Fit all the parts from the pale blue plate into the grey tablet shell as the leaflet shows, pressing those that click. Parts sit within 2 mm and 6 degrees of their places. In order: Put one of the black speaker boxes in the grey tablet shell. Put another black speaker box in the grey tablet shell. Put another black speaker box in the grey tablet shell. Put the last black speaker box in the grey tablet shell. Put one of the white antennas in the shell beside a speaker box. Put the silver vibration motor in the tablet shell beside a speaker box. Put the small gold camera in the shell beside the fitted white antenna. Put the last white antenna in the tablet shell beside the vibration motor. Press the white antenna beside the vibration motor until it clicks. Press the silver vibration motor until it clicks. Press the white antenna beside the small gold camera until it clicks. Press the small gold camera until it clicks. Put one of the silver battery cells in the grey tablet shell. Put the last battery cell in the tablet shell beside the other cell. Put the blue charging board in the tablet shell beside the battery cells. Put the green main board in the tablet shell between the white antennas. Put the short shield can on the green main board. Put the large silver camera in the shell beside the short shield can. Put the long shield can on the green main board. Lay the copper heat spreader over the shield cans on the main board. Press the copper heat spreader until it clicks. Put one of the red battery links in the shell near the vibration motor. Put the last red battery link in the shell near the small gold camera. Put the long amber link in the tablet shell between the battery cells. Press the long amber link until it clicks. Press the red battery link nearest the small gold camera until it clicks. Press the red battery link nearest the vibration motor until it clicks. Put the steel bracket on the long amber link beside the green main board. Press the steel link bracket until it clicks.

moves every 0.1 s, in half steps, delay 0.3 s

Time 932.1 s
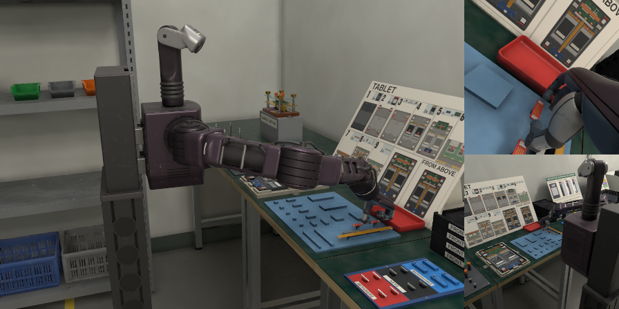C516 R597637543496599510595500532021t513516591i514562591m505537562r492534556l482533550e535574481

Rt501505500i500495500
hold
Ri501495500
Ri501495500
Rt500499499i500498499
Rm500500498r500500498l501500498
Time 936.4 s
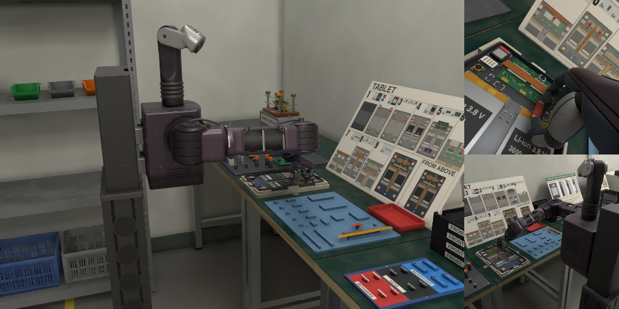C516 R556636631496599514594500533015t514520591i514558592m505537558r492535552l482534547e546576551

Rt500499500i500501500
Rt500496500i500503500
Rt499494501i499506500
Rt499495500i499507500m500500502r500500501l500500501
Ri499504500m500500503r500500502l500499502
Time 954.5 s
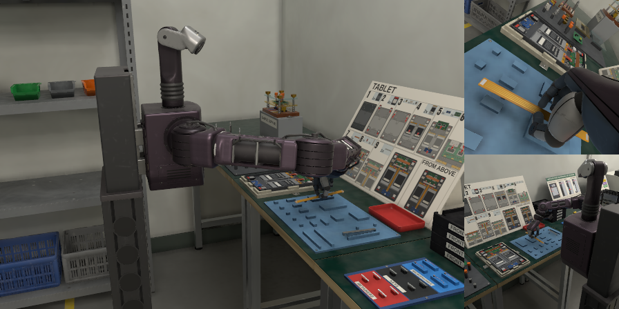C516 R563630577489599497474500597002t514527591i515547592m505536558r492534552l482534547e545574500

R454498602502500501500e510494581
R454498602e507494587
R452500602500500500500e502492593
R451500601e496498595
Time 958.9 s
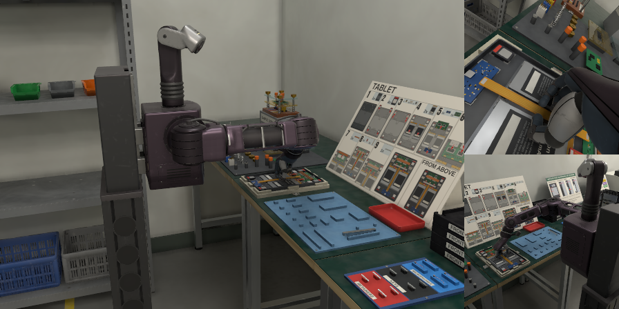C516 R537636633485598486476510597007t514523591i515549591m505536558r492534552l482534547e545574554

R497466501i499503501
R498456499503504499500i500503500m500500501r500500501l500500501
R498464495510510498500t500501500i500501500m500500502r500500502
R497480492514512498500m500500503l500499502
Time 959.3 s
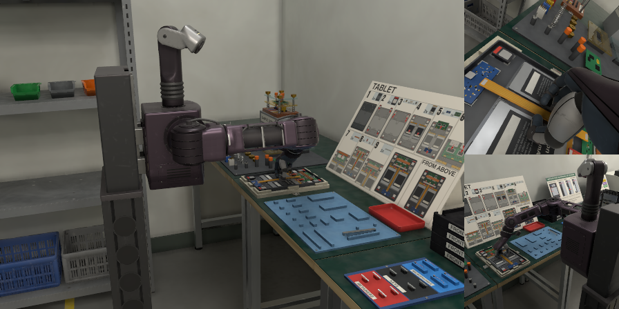C516 R537636633485598486476510597009t514523591i515552592m505536558r492534552l482534547e545574554

R497490492513510496500m500500503r500500502
R497496496510508498500e504484484
hold
hold
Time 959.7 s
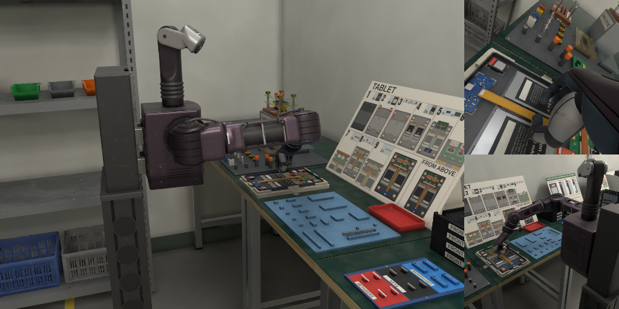C516 R537629633485599493481504598009t514524591i515555592m505536560r492534554l482533549e546569549

hold
R498500499
Rt510506501i499505504m500500505r500500502
Rt529519499i499527507m499509527r499499513l501498504
Rt538534490i504552499m497545543r497521540l498506524
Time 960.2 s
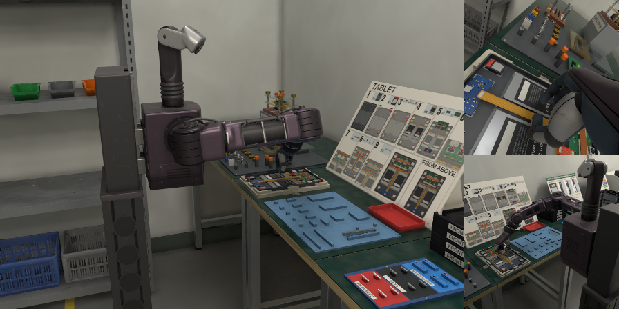C516 R537629633486599498485500599009t514524591i515554592m505536562r492534555l482533550e547567547

Rt530544478i508555486m498582523r494565539l489536537
Rt508545471i507537482m500581494r495582514l482565519
Rt493533477i505515488r497562489l484560499
Ri502503497m501511493l495532489
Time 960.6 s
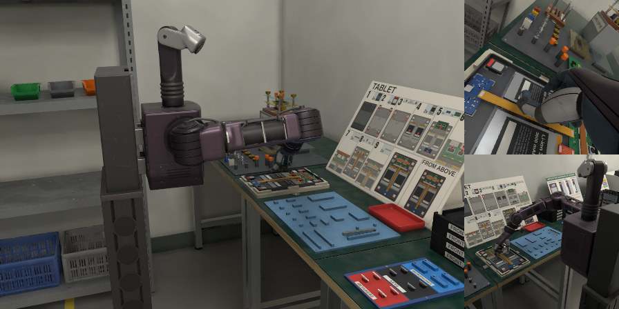C516 R537629632486599498485500599012t542541591i514583600m504547592r491534573l484532558e547567547

Rt494503500i498491509m500494505r499508493l501511492
Rt497488509i493467522m499463517r500486509l502498501
Rt492475512i492440523m500427501r503441511l506468511
Rt482465507i496437512m502424469r506420483l512439497
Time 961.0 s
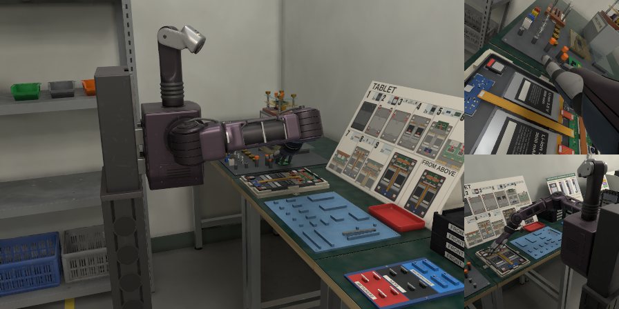C516 R537629632486599498484500599022t549587561i522618583m504624590r486616587l465597577e547567547

Rt474462499i500454500m502453461r505439461l513442473
Rt479472495i501478497r503476461l503468465
Rt487485495l504493477
Rt495497497i500497499m500499495r500500493l503500492
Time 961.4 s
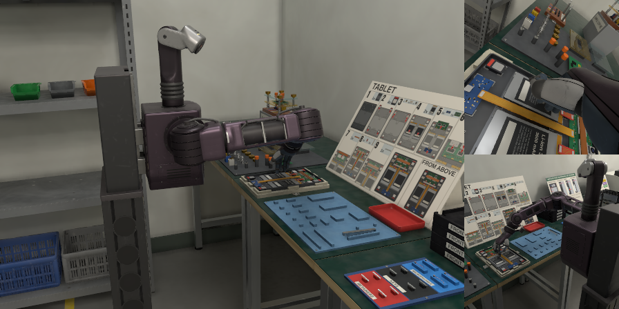C516 R537629632486599498484500599000t539565573i513564608m504551593r489558596l477565586e547567547

Rt498498499m500500496l502500497
R499508502
R499514502
R498518499
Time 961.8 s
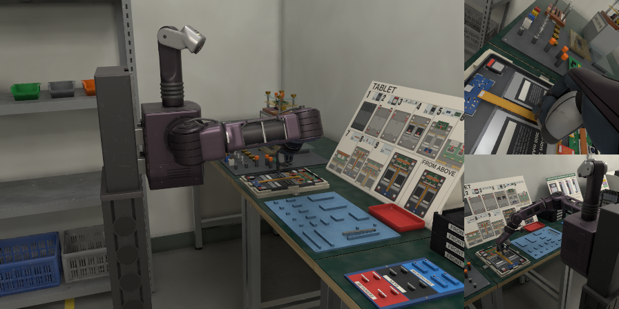C516 R537629632486599498484500599000t518539568i514541605m505537564r491534556l481532551e547567547

R498516499
R497514501501500498500
R497512501
R497512501i499503501
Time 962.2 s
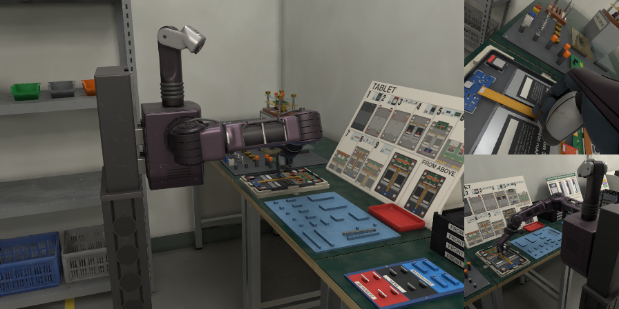C516 R537631632486599497484500599000t518537568i514541604m505537563r491534556l482532550e547568547

R498518499i499503501
R496522498
R496528498i499503501
R496530495
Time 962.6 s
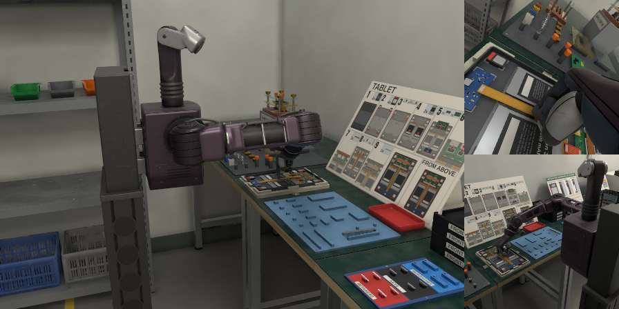C516 R537633633487599498485499599000t518537568i515539604m505537563r491534556l482532550e547570548

R496534494
R496536494i499505502
R497532492
R496522491
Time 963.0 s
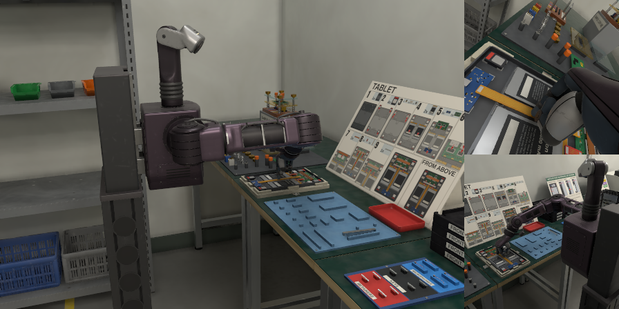C516 R537633633487599500485498599000t518537568i515537603m505537563r491534556l482532550e547570548

R497508492i499507503
R499496493
R503486499
R517484515
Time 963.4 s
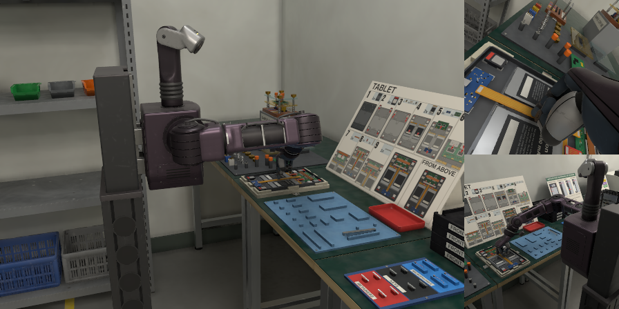C516 R537633633487599499485499599000t518537568i515537603m505537563r491534556l482532550e547571548

R535488533i500499500
R551496549
R558498554
R548500547
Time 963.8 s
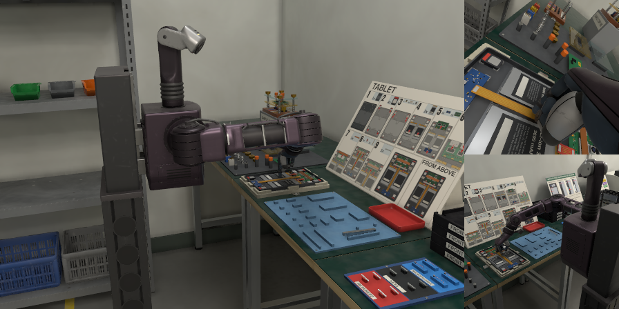C516 R539631633486599498484500599000t518537568i514542605m505537563r491534556l482532550e547570548

R536500534e476530546
R518500518
hold
hold
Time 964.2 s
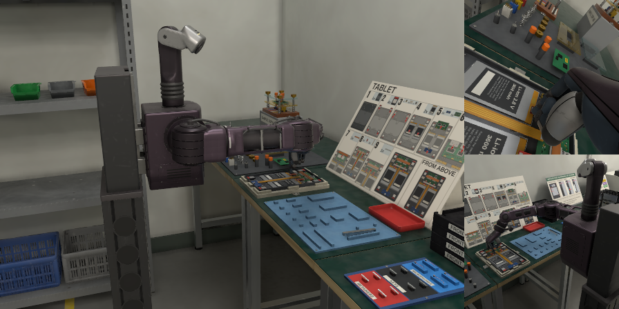C516 R550631644486599498484500599000t518537568i515540605m505537563r491534556l482532550e543577559

hold
R499506502
R499512502
R497514501e497520501
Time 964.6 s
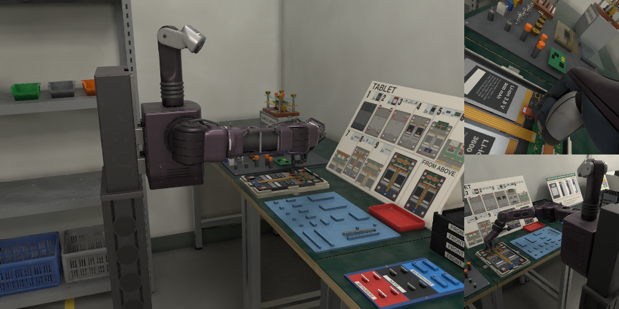C516 R552631645486599498484500599000t518537568i515540605m505537563r491534556l482532550e541579562

R497512501e497520501
R498512499
R498518499i500501500
R498522499
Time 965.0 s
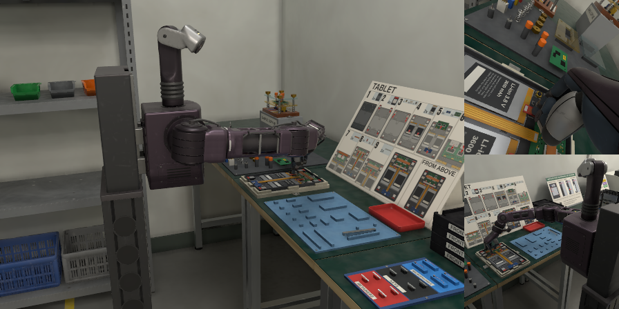C516 R552632646486599498484500599000t518537568i515540604m505537563r491534556l482532550e540581563

R496526498
R497530496
R498534495i499504501
R496534494
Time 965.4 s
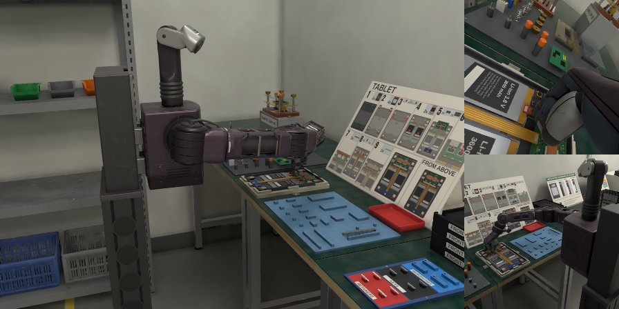C516 R552633646487599499485499599000t518536568i515538604m505537563r491534556l482532550e540583563

R496532494i499505502
R498522495i499506502
R498512495
R498500495
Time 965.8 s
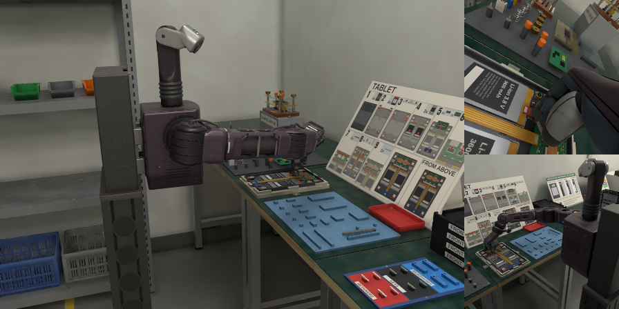C516 R552633646487599500485498599000t518536568i515537603m505537563r491534556l482532550e540583563

R500490496i499505501
R504486484i499505501
R509484469i500502501
R517490450i500501500
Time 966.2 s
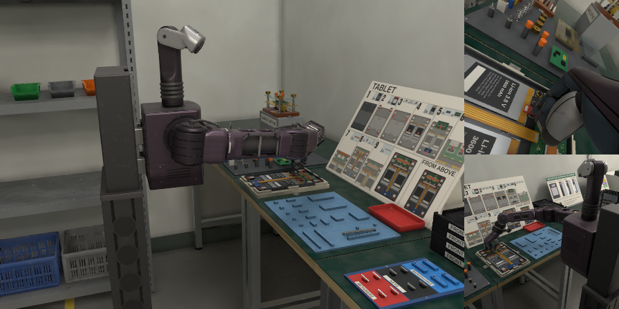C516 R552633646486599498484500599000t518537568i515540604m505537563r491534556l482532550e540583562

R518496442i500499500
R517500446
R511500461e512496463
R506500479e506492479
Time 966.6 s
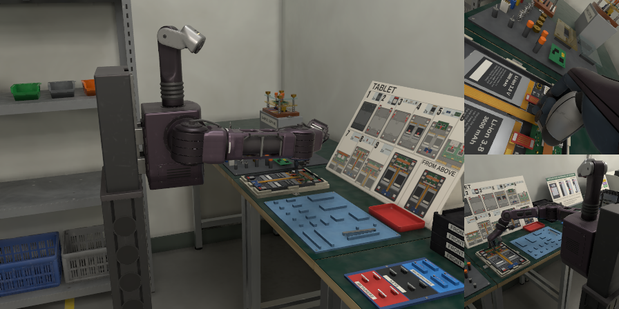C516 R555630638487599498484500599000t518537568i514541605m505537563r491534556l482532550e543581556

hold
hold
hold
hold
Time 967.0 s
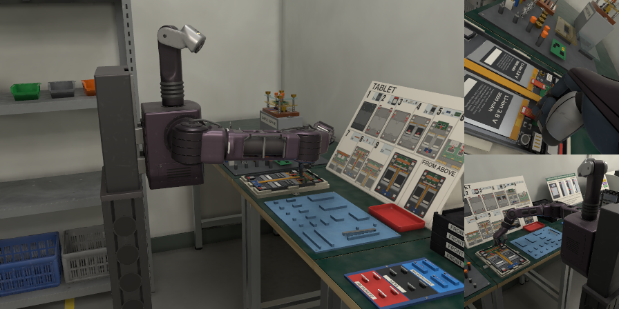C516 R557631631487599498484500599000t518537568i514540605m505537563r491534556l482532550e546580548

hold
R496506500
R496512500
R496514500
R497512501
R497512501
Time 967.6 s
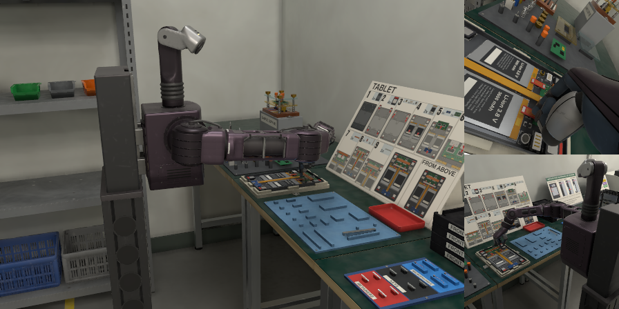C516 R557631631487599498484500599000t518537568i514540605m505537563r491534556l482532550e546581548

R496516500
R496522498i500502501
R496526498
R497530496i499504501
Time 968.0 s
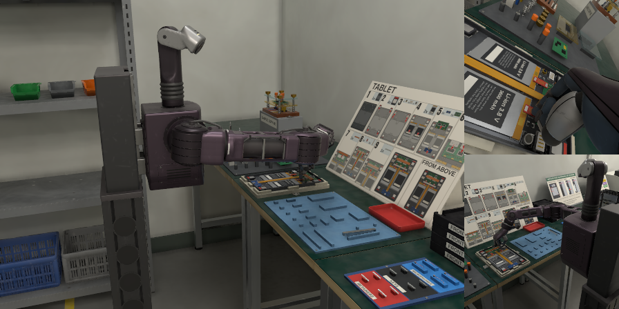C516 R557633632487599498485499599000t518537568i515539604m505537563r491534556l482532550e546582548

R496534495
R496534495i499506502
R496532495i499508503
R496518495
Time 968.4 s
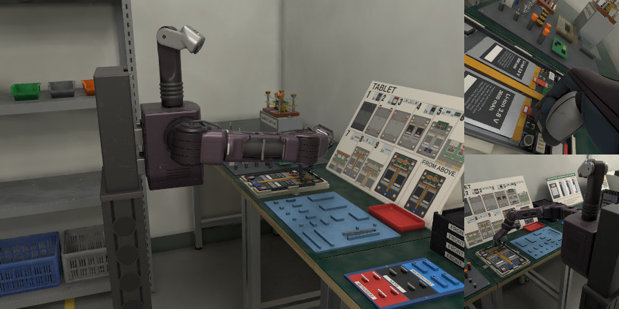C516 R557633632487599499485499599000t518537568i515537603m505537563r491534556l482532550e546583548

R496504495
R497492496i499507502
R498478499i499506502
R497464501
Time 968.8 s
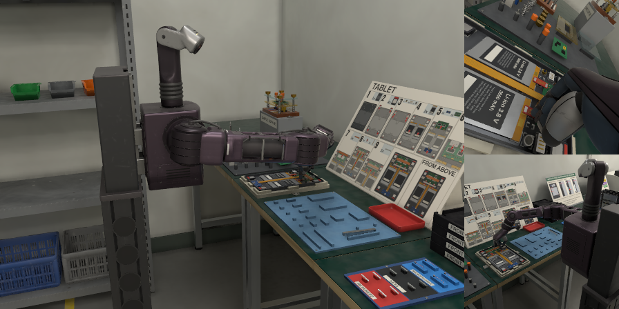C516 R557633632487599499485499599000t518536568i515537604m505537563r491534556l482532550e546583548

R497460501i500498499
R497474501i501496499
hold
Ri500498500
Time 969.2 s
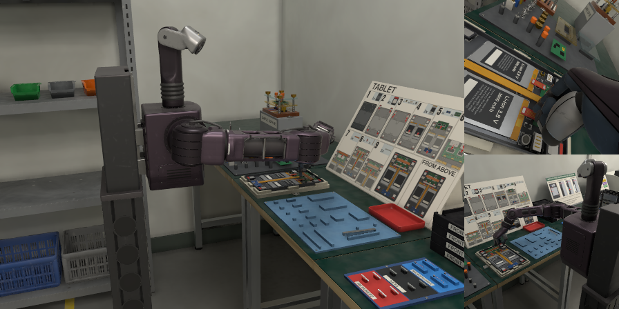C516 R557629631486599498484500599000t518537568i514545606m505537563r491534556l482532550e547580547

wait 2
Rt500501502i500503501
Rt499499514i498515503
Rt497484532i498532503
Rt496464533i499541499
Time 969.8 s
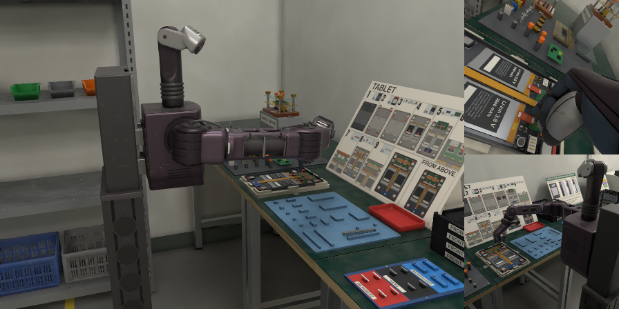C516 R557626631486599498484500599000t518537568i514540605m505537563r491534556l482532550e547579547

Rt496456520i500533496
Rt498470506
Rt499484499
Rt500494498l501501500
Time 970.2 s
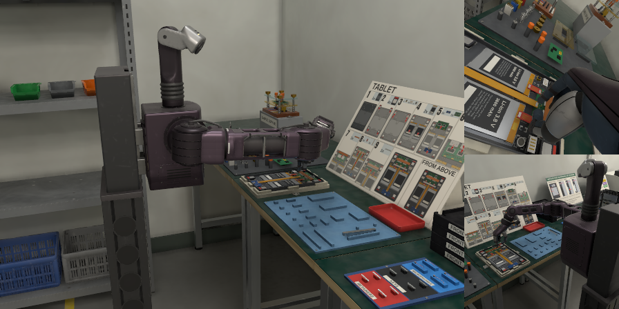C516 R557626631486599498484500599018t515523599i512571608m505537563r491534556l482532550e547579547

Ri500501500
hold
R499500497t500507502i500494501
R504500479t500511499i500488497
